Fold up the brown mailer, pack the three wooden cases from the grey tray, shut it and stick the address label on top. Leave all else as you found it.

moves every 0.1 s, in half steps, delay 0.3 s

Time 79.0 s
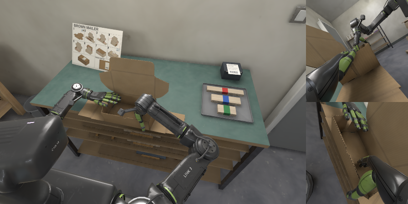C547 R480677384507598483465519592094t515492623i521606624m505597627r487607621l472604602e545643325 L434685412559577474425564519028t556396574i526359600m505347601r482355598l461378586e367668362

R559448472511482506500t500499500m500503499 Lt503502502l499502502
R584472474509474505500 Lt502502502
R600488473508470506500
R604488473508468506500 Lt503502502
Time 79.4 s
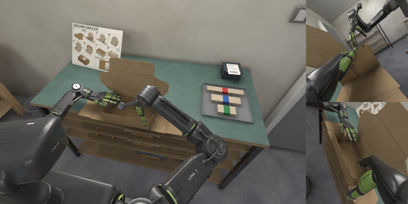C547 R484657379503600492461508592096t515488623i521606624m504605626r487607621l472604602e551635320 L434684412559577475426564520028t557396574i526359600m505347601r482355598l460377585e366668362

R602488474508468506500
R599490475507468508500
R587512462507474508500e526506416 Lt504503502l499501502
R572538445508480506500 Lt503502502
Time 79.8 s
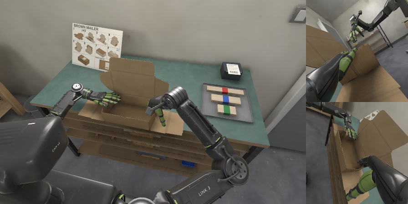C547 R505652374500600500442500581096t515488623i521606624m504606625r487607621l472604602e562638303 L434685412559577475425564520028t556396574i526359600m505347601r482355598l460378586e367668362

R564552434508484506500 Ll500502502
R560556432507484508500 Ll500502502
R559556434507484508500 Ll500503503
R559554438505486507500 Lt502502501
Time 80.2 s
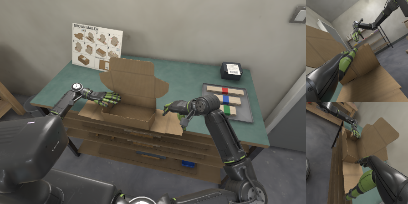C547 R524655366494600506428491568096t515488623i521606624m504606625r487607621l472604602e569639284 L434684412559577475426564520029t557397575i526359600m505347601r482355598l459376584e367667362

R539536459502490505500
R515514485 Lt502502501
Lt502501501
Lt502502501
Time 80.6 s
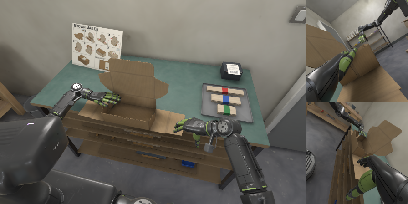C547 R538668352487599510421483559096t515488623i521606624m504606625r487607621l472604602e570636262 L434684412559577476426564520029t556396575i526359600m505347601r482355598l461377586e366668362

Ll498501500
Lt502502501l498501500
Ll498501499
R496498503 Lt504502502l498501499
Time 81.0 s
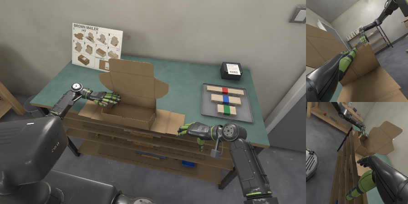C547 R540670350486598510420482557096t515488623i521606624m504606625r487607621l472604602e570635260 L434684412559577476426564520028t556396574i526359600m505347601r482355598l461378586e366668362

Ll498500498
Ll497499497
Ll497499496
Ll498499497
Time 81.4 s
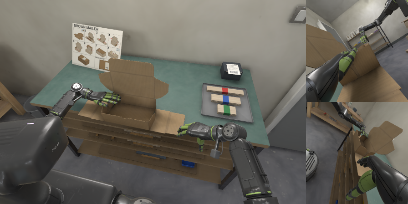C547 R540670350486598510420483558096t515488623i521606624m504606625r487607621l472604602e570635260 L434684412559577475426564520029t555396574i526359600m505347601r482355598l460377586e366668362

Lt502501502l498498496
Rt511507502i500505498m500502500 Ll498499496
Rt542533499i502515493m500510498r499506498l499501499 Lt502502502l499498495
Rt559563483i504529482m500525494r498512496l496506496 Lt503502501l499499496
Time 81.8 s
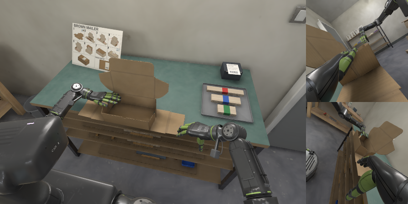C547 R540670350486598510420483558096t515488623i521606624m504606625r487607621l472604602e570635260 L434684412559577475425564520028t555396574i526359600m505347601r482355598l459375583e367668362

Rt546586463i505528480m500538483r496530484l492513489 Lt502501501l499499495
Rt503587452i504524479m500530485r496529481l490515487 Ll499499496
Rt481560464i502511488m500518487r497520485l492513487
Rt482527483m500510490r499509492l495508492 Lr500500499l500501500
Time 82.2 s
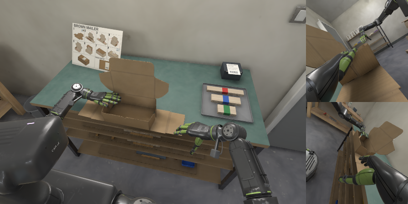C547 R540670350486598510420483558081t567529617i524627613m504624622r486616619l470606601e570635260 L434685412559577475425564520028t554396574i526359600m505347601r482355598l459373579e367668362

Rt489508497i500502497r499506494 Lt504503502l501503505
R498500499t495502500i500500499l499503496 Lt505504502r500501501l502504507
R492530485503504506500t496502500l499502497 Lt506504503
R484570467504510513500i500500499r500500499l499502497 Lt506504503l501502505
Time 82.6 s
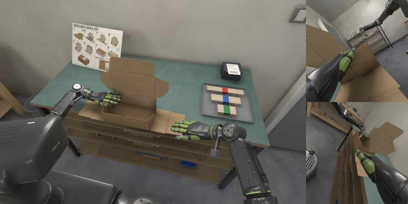C547 R540670350486598510420483558029t560602574i526641601m504651604r483642601l461620589e570635260 L434685412558577474425563519027t553395574i526359600m505347601r483354596l458373577e367668362

R479590458504512518500i501504495 Lt504503503r499501501l501502504
R479594458506514519500t501500500 Lt506504502r499501501
R479598471505514521500 Ll501505506
R478598491504514522500i500504495 Ll500504505
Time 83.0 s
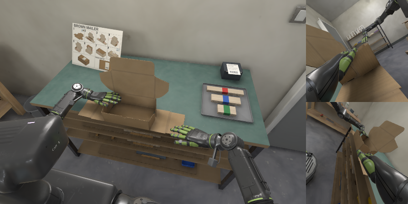C547 R537683345478597513425475561027t556604575i526638603m504653602r482644597l460623585e569630253 L435685412559577474425564519028t555396575i526358600m505347601r483355597l460374581e367667362

R485584517504512518500t499500500 Lt505503502i500499499r500499500l500504505
R494564542505510512500 Lt506503502
R502534557t499501500 Lt504503502
R509510561502502501500 Li500499498r501500499l499503503
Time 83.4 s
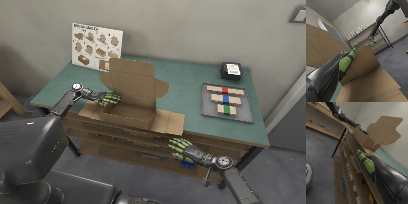C547 R533702341466592518436463567028t557603574i527640601m504653602r482645597l460623585e569631252 L434685412559577474425564519029t556396574i526358600m505347601r482356598l461377585e367667362

R510484550502500501500 Lt505503501r500499498
R506466537504500502500t498501500 Lt503502501r500500499
R509452530506498501500t495502500 Li500500499l498502502
R518444530510496498500m500499501 Lt502502502r500501501
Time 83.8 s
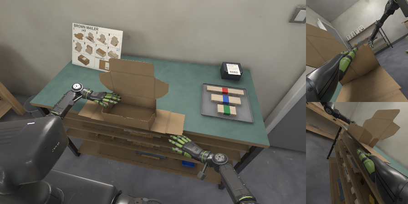C547 R534708354462590521440459569028t557604574i526641601m504653602r482645597l460623585e570642261 L435685412559577475425564520030t558397575i526358599m505347601r482355598l461378586e367668362

R531440543514492498500t498501500e501500523 Lt502502502i500499499l499501501
R537444551515486497500t501499500 Li501496495l499501501
R532444560513478496500m500500501 Lt502502502
R521444563513472498500t498501500 L500518496l500501501
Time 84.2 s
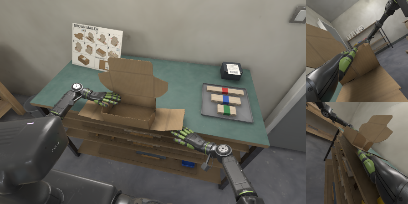C547 R538696362461588526438454563026t553605574i526641601m504652603r482645597l460623585e570643266 L434684412559577474425564519027t557396574i526361602m505347601r482355597l460378586e367667362

R498438560507468499500t500501500m501502499
R473432556503464499500t498501500m500502497 Li500497496
R449434555500464500500t501500500m500502498e475490604
R432440553500468500500t501499500m500500499 Ll500502503
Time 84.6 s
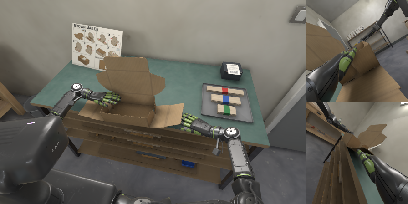C547 R543685374458586527428450547026t554604574i526641601m504651605r482645597l460623585e568647277 L434685412559577475425564519028t556396574i527360601m505347601r482355597l460377585e367668362

R447460533500478500500m500504495 Lt502502503
R476482512
hold
Rt501500500m500505493 Lt502502502
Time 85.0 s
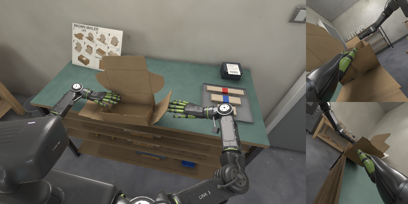C547 R531672385452586515418449526027t557603574i526641601m505649607r482645597l460623585e562646302 L434685412559577475426564519028t556396575i526359601m505347601r482355597l460376584e366668362

Rt499501500m500505493
Rm500505493
Rt501500500m500505492 Lt504503501
R499498497t501500500m500505492
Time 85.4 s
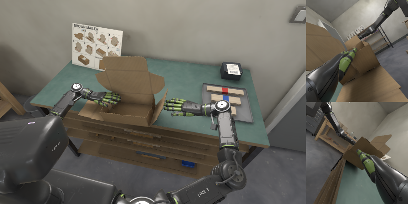C547 R531671385452586515418449526027t556603574i526641601m505651605r482645597l460623585e561646302 L434684412559577475425564519028t555396575i526359601m505347601r482355597l460376584e366668362

Rm500505492 Lt504502501
Rt501500500m500504492 Lt505503501
Rt501500500m500505491 Lt505503501l500503503
Rm500504491
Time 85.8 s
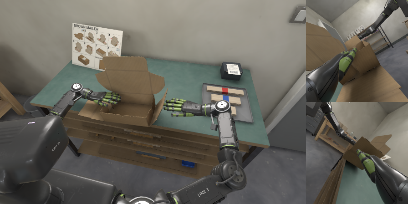C547 R531671385452586515418449526028t556604574i526641601m504653603r482645597l460623585e562646302 L434684412559577475425564519028t554396574i526359601m505347601r482355597l460376585e366668362

Rt498500500m500499502 Lt506503502l500503503
Rt506496503i500499500m500497505 Lt508504502
Rt521473517i498490510m500489514r501496505l501499501 Lt506503502l500502503
Rt518443535i496480516m500480517r502489511l503496505 Lt502503502
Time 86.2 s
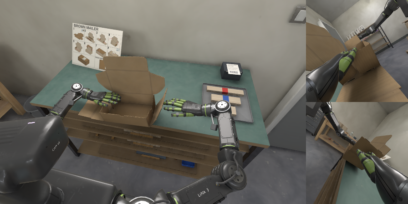C547 R531671385452586515418449526030t557604574i526641600m504657595r482645597l460623585e562646302 L434685412559577475425564519028t555396573i526359601m505347601r482355597l460378586e367668362

Rt489417546i496472519m500460522r504475519l507490511
Rt443409534i497477513m500468515r504473518l510482516 Lt501502503l499502502
Rt447436517i499487506m500478508r503480511l508488511 Lt506503502
Rt461465501m500488503r502483507l505494505
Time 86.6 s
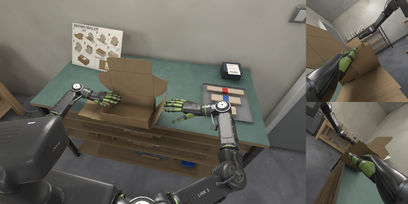C547 R531671385452586515418449526050t577568598i523625615m504640613r484638605l462621588e562646302 L435684412559577475425564519028t556396574i526359601m505347601r482355597l461377585e367668362

Rt486487497m500491501r501490503l502497502 Lt503503502l499502502
Rt492495498m500492500r500495502
hold
Lt502502503
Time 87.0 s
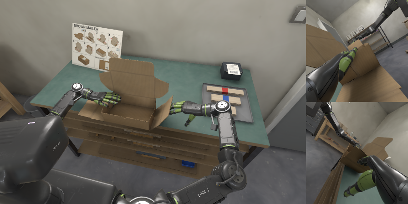C547 R531671385452586515418449526096t519490624i521606624m504607626r488607622l471606601e562646302 L435685412559577474425563519028t556396574i526359601m505347601r482355597l460377585e367668362

Rm500501500 Lt503503503
Lt502502503
Rm500502500 Lt505503502
Rm500503500
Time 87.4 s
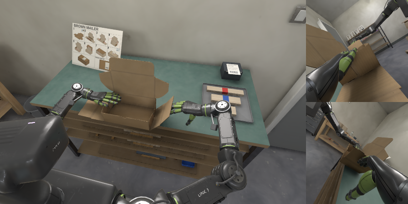C547 R531671385452586515418449526096t515488623i521606624m504603625r487607622l472605602e562646302 L435685412559577474425563519028t554396575i526359601m505347601r482355597l460377585e367668362

Lt506503501
Rm500503500
Lt506504501
Rm500502500 Lt506504502
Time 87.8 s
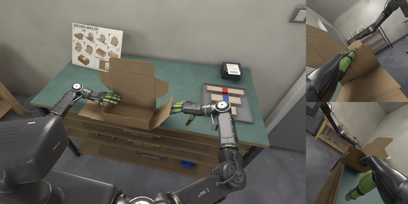C547 R531671385452586515418449526096t515488623i521606624m504604625r487607622l472605602e562646302 L435685412559577474425564519028t555396575i526359600m505347601r482355597l460377585e367668362

Lt505504502
Rm500502499 Lt504503502
hold
Lt507504502
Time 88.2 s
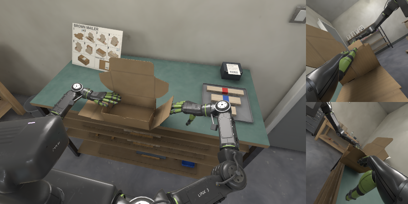C547 R531671385452586515418449526096t515488623i521606624m504606626r487607622l472605602e562646302 L435685412559577474425564519028t556396575i526359600m505347601r482355597l460377585e367668362

hold
Lt507504501
Lt504503502l499501502
Rm499501500
Lt507504501
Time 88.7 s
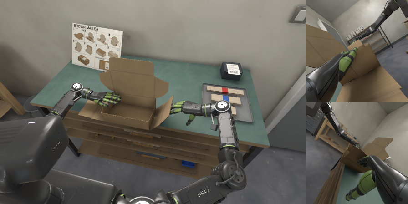C547 R531671385452586515418449526096t515488623i521606624m504607625r487607622l472605602e562646302 L434684412559577474425564519029t557397575i526359600m505347601r482355597l460377585e367668362

Lt505503501l499503504
R497498501 Ll500504505
Rm500500501 Lt503502502l500505505
Lt501502503
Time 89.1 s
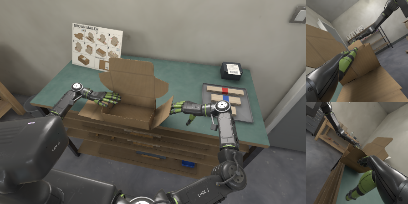C547 R531671385452586515418449526096t515488623i521606624m503607625r487607622l472605602e562646302 L435684412559577474425564519029t558397574i526359600m505347601r482355597l460376584e367668362

hold
Rm500500499 Lt498501503l499500500
Ll499500500
R487486504m501500499 Lt499502503l499500500
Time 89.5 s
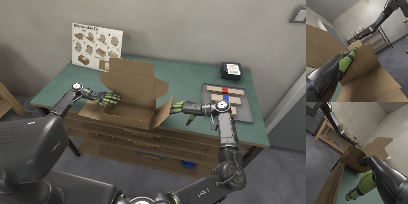C547 R531671385452586515418449526096t515488623i521606624m504607626r487607622l472605602e562646302 L435684412559577474425564519029t557397574i526359600m505347601r482355597l460379587e367668362

R469466516499498497500 Lt499501502l499501501
R458454521499496497500 Lt499501502
R455450522500496500500
R450460522500496500500m500502500 Lt500501502
